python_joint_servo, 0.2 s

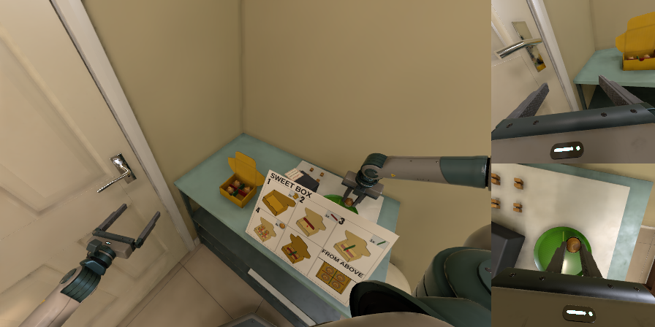R joints 73 85 -107 105 -113 57 86, 432 -619 71, 10 -14 -98, -83 -56 0, 34. L joints 4 47 -33 109 -19 -10 -126, 625 238 131, 87 -46 -18, -48 -87 -11, 128. Torso joints 805. Base. Camera 132 -28 755, 69 -23 -69, -32 -95 0
right.servo_j([1.280, 1.484, -1.871, 1.832, -1.978, 0.988, 1.501])
right.gripper.move(0.034)
left.servo_j([0.068, 0.813, -0.575, 1.905, -0.332, -0.173, -2.199])
left.gripper.move(0.128)
torso.move(0.805)
base.move(0.000, 0.000, 0.000)

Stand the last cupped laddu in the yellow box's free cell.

right.servo_j([1.352, 1.466, -1.796, 1.893, -1.934, 1.143, 1.522])
right.gripper.move(0.033)
left.servo_j([0.069, 0.813, -0.576, 1.904, -0.331, -0.173, -2.199])
